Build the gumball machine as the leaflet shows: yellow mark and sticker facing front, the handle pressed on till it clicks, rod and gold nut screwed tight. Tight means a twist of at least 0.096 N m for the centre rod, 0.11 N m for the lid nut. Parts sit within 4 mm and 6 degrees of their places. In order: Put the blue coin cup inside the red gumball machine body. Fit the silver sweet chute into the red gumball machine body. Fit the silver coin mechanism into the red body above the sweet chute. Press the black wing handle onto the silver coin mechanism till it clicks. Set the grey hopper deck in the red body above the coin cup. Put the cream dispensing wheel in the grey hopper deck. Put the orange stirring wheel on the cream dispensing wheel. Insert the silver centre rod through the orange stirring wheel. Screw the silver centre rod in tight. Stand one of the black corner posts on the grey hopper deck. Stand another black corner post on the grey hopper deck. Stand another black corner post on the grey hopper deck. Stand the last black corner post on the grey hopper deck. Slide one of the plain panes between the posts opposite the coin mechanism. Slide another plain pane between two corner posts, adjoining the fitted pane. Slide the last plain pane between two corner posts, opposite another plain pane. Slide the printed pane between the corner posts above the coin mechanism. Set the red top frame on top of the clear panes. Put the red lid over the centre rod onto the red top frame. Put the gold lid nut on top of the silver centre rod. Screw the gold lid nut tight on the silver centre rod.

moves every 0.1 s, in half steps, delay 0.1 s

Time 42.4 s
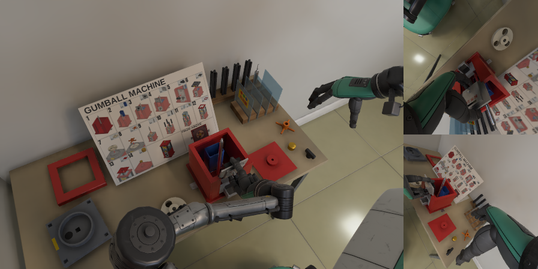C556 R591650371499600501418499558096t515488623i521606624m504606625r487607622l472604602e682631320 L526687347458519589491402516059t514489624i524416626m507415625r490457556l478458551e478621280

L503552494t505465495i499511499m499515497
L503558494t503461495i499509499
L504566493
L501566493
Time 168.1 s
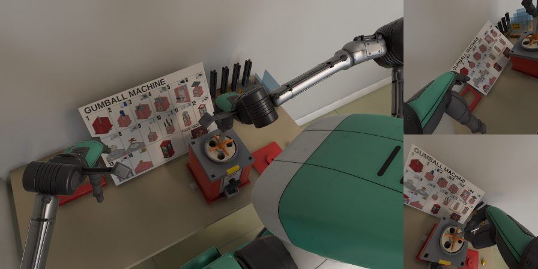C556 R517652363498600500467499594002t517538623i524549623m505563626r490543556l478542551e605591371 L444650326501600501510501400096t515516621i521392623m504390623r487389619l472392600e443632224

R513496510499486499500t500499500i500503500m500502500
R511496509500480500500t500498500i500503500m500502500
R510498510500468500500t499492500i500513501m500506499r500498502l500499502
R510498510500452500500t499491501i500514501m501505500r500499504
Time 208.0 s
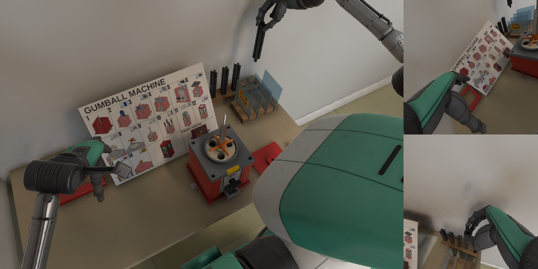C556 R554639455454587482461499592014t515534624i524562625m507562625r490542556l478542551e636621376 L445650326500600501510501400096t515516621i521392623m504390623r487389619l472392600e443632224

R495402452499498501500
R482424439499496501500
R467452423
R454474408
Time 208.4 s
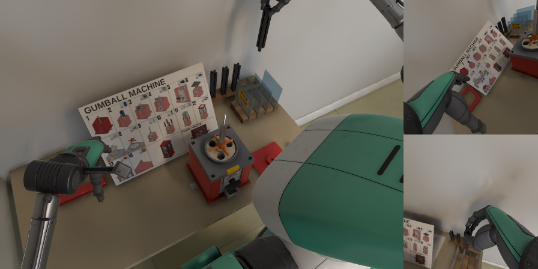C556 R552620444453586480460499592014t515534624i524562625m507562625r490542556l478542551e636614374 L445650326500600501510501400096t515516621i521392623m504390623r487389619l472392600e443632224

R446490396499496499500e520492486
R440496391e513486487
R439498389500496500500
R437500391
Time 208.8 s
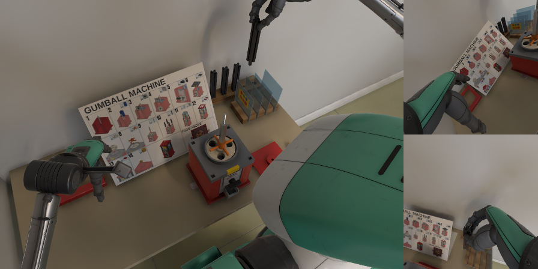C556 R540618422454587480458499591014t515534624i524562625m507562625r490542556l478542551e640612371 L445650326500600501510501400096t515516621i521392623m504390623r487389619l472392600e443632224

R437498391499496501500
R439500389e484476498
R440502391500496500500e479470498
R439506395e470468501
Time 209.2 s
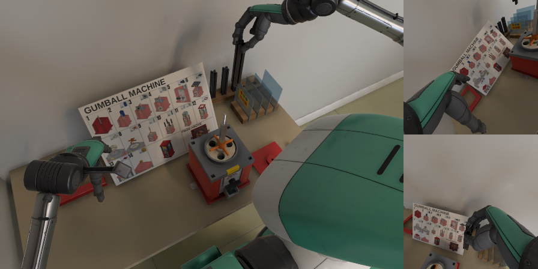C556 R527618400454586479457499590014t515534624i524562625m507562625r490542556l478542551e639609370 L445650326500600501510501400096t515516621i521392623m504390623r487389619l472392600e443633224

R436518406500496500500e463472505
R434534419e456476510
R433556434e449484514
R428572447499496501500e442486515
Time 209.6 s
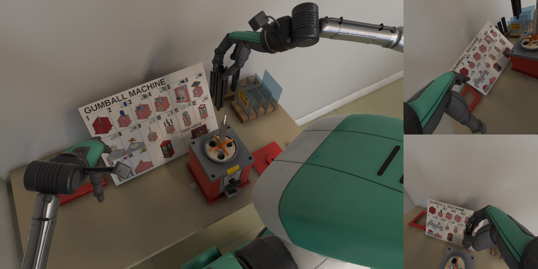C556 R514623381455587478455499589014t515534624i524562625m507562625r490542556l478542551e632603371 L445650326500600501510501400096t515516621i521392623m504390623r487389619l472392600e443633224

R432582460
R439580467500498500500
R455570474
R469554483
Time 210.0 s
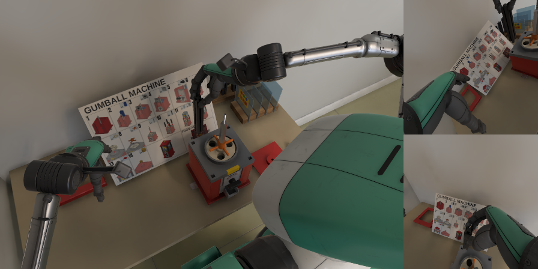C556 R500640372456587477453499588014t515533624i524562625m507562625r490542556l478542551e619601375 L445650326500600501510501400096t515516621i521392623m504390623r487389619l472392600e443632224

R484534493
R496520499
R500508500
hold
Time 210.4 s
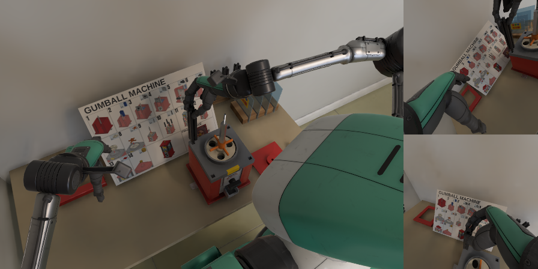C556 R497647371455586477453499588014t515533624i524562625m507562625r490542556l478542551e614603377 L445650326500600501510501400096t515516621i521392623m504390623r487389619l472392600e443632224

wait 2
R500500500
R500502500501500501500
R500506500e500496497
R501510499503500500500
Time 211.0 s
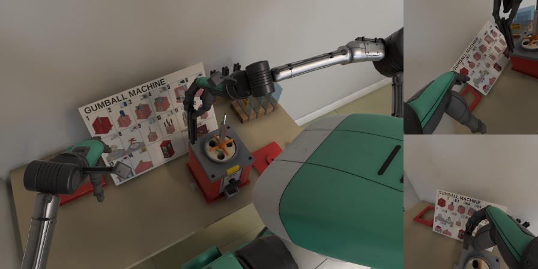C556 R496647371455586478453498588014t515533624i524562625m507562625r490542556l478542551e614603377 L445650326500600501510501400096t515516621i521392623m504390623r487389619l472392600e443632224

R501510499503500500500
R501510499
R500512500
R500512500
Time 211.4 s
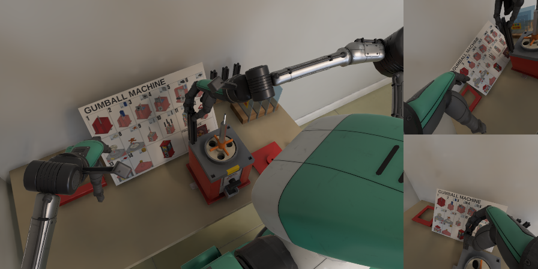C556 R497649371455587479453497588014t515533624i524562625m507562625r490542556l478542551e614603377 L445650326500600501510501400096t515516621i521392623m504390623r487389619l472392600e443633224

R500512500
R501512501
R501510501
R500508500
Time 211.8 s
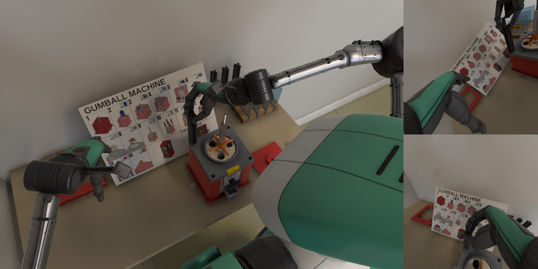C556 R497652371455587479453497588014t515533624i524562625m507562625r490542556l478542551e614604377 L445650326500600501510501400096t515516621i521392623m504390623r487389619l472392600e443633224

R500508500
hold
R501502499
hold
